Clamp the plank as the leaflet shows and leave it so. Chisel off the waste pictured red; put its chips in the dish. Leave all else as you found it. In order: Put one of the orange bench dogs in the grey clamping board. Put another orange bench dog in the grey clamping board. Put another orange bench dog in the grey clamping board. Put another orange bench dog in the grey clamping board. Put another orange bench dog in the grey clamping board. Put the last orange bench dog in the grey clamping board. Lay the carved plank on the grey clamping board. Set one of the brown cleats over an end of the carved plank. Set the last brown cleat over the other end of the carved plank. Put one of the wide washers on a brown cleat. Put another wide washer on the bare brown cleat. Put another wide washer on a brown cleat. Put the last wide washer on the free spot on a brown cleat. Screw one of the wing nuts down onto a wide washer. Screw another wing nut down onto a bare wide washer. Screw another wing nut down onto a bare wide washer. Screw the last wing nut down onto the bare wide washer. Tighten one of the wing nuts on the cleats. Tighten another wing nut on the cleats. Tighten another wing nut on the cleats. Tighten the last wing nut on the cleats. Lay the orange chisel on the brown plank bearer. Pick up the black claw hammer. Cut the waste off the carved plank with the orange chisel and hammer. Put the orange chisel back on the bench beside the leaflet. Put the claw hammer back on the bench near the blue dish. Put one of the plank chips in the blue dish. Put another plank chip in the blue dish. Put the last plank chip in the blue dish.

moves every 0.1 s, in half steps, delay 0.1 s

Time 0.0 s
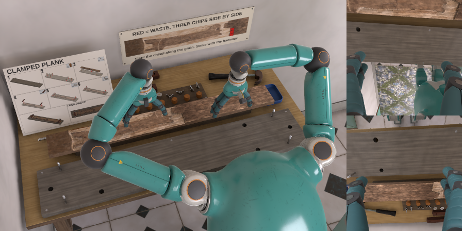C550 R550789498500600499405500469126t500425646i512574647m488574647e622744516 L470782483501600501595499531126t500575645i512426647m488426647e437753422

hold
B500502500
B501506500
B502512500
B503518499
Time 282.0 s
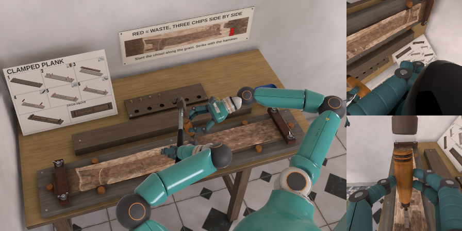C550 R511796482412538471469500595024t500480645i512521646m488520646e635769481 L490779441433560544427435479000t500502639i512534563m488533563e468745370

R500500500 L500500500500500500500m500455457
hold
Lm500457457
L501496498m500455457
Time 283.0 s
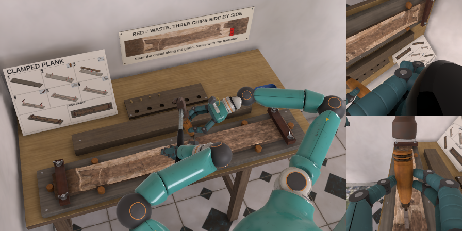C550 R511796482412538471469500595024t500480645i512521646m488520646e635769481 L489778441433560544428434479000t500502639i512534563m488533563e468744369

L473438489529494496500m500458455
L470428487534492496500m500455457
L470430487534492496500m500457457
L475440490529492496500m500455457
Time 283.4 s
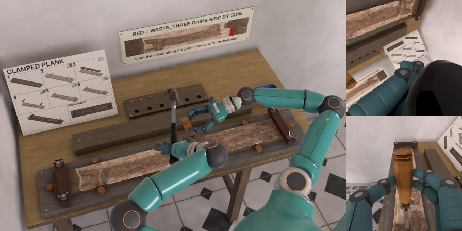C550 R510796482412538471469500595024t500480645i512521646m488520646e635769481 L483765439431552551428441463000t500502639i512534563m488533563e464741362

L483456493523494499500m500456457
L517554504486506500500m500458455e502512516
L563694518436520502500m500455457e520552581
L550664515447516503500m500457458e524526560
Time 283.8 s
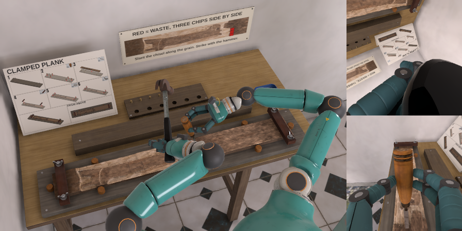C550 R510796482412538471469500595024t500480645i512521646m488520646e635769481 L483769438432553550428440465000t500502639i512534563m488533562e465745367

L496484499507500500500m500455458e505468475
L459352482549488495500m500457458e485444422
L456340480558484493500m500458455e483458426
L469398489539490495500m500455458
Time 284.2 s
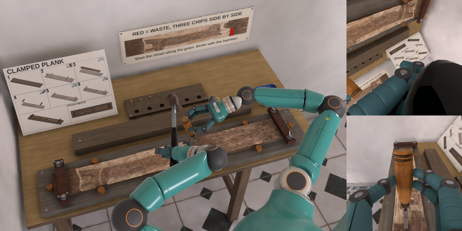C550 R511796482412538471469500595024t500480645i512521646m488520646e635769481 L483766438431551551428441462000t500502639i512534563m488532562e465738358

L488454499520496499500m500457458
Lm500457457
Lm500455458
L500498500506500499500m500455457
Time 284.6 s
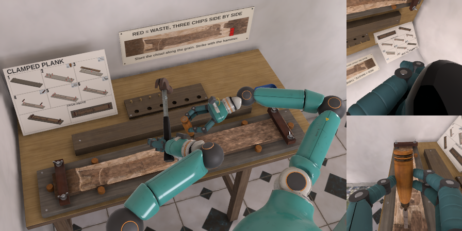C550 R510796482412538471469500595024t500480645i512521646m488520646e635769481 L480757437430546555429447454000t500502639i512534563m488532562e465737356

Lm500457458
L500496500m500458455
L501494503504500498500m500455458
R499502502 L509522508492504497500m500457458
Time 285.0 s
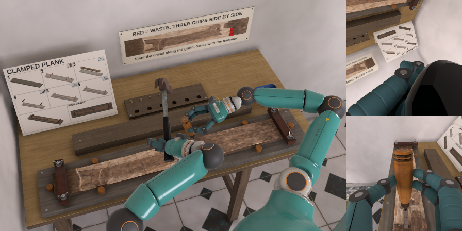C550 R510796482412538471469500595024t500480645i512521646m488520646e635769481 L480756438430545555429447453000t500502639i512534563m488532562e465737356

L544640518451516501500m500457457e512534564
L564714519425522504500m500455458e524554596
L527584506472508503500m500455457
R503500499 L474402492536490498500m500457458
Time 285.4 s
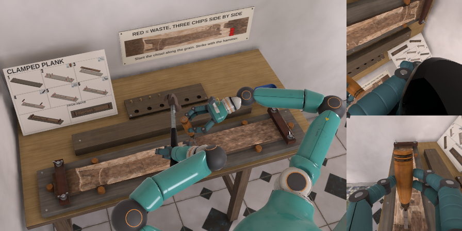C550 R510796483412538471469500595024t500480645i512521646m488520646e634769481 L488786441434562542427434482000t500502639i512534563m488532562e468743368

L453338480557486495500m500458456
L460364485549488495500m500455458
L481428497528492497500m500457458
L494474501
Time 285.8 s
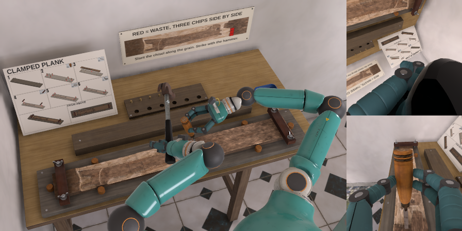C550 R510796482412538471469500595024t500480645i512521646m488520646e634769481 L480757438430547554429446456000t500502639i512534563m488532562e465737357

L500498500m500455458
R500500500 L501496498506500499500
Lm500457458
L511526502497504498500m500458456e499504504
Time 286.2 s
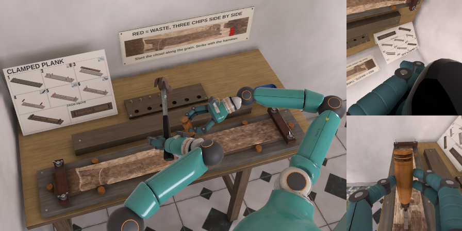C550 R510796482412538471469500595024t500480645i512521646m488520646e634769481 L479756438430547554429446454000t500502639i512534563m488532562e465737357

R502500501499500502500 L546644514457516500500m500455458e511534558
L564716519427522504500m500457458e521560597
L526586508470508501500m500457458e509524537
L473402494534490496500m500455458e487470452
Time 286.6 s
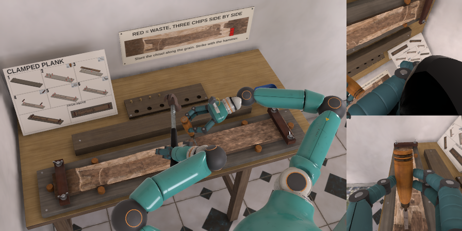C550 R510796483412537471469500595024t500480645i512521646m488520646e635769481 L488786441434562542427434482000t500502639i512534563m488532561e468744369

L453338480557484495500e478454422
R499500497502500501500 L461362483551486496500m500457458e485466437
L479428495529494496500m500458456
L493476503513498499500m500455458
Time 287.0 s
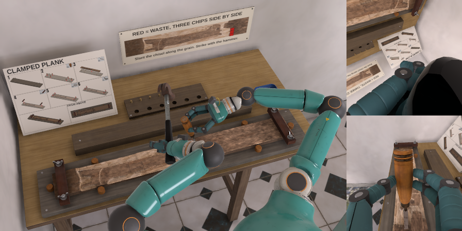C550 R510796482412537471469500595024t500480645i512521646m488520646e634769481 L480757438430547554429446455000t500502639i512534563m488532561e465737356

L500498500m500457458
hold
Lm500455459
L512536503491504499500m500455458
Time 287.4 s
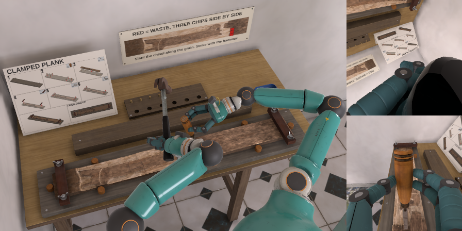C550 R510796483412537471469500595024t500480645i512521646m488520646e635769481 L479757438430547554429446454000t500502639i512534563m488532561e465737357

L548654518448516501500t500497498i500475461m500456459
L563704521428522502500t500498497m500457457e522556592
L520562509478508500500i500474462m500453460e508514524
L468388493541490496500m500455460e485466447
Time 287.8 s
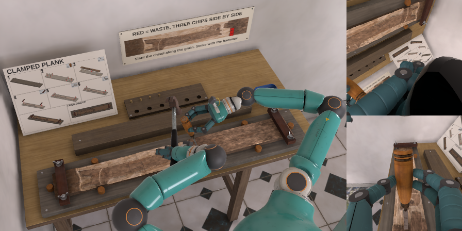C550 R510796483411537471469500595024t500480645i512521646m488520646e635769481 L488785442434562542427434482000t500502638i512534563m488532561e468743368

L452338482557484495500t500497499i500475462m500456459e480456426
L463372487547488495500m500454460e488470443
L482432498528494497500i500475461m500454459
R501500503 Lm500456459
